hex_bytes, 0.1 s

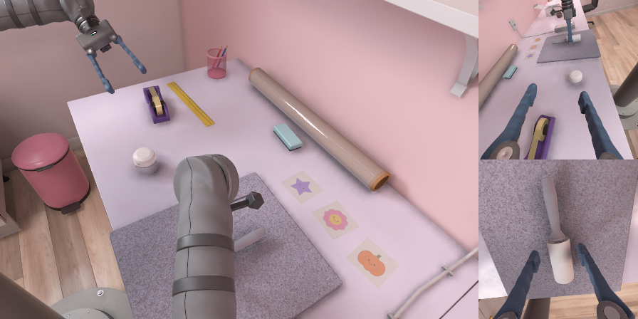R -33 591 272, 0 100 0, 54 0 -84, 82. L -302 457 731, 59 56 -58, -80 35 -48, 92. Camera 652, 4 73 68, 100 -5 0

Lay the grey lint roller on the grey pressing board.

8037FF73F80080080056F800800800800800800420
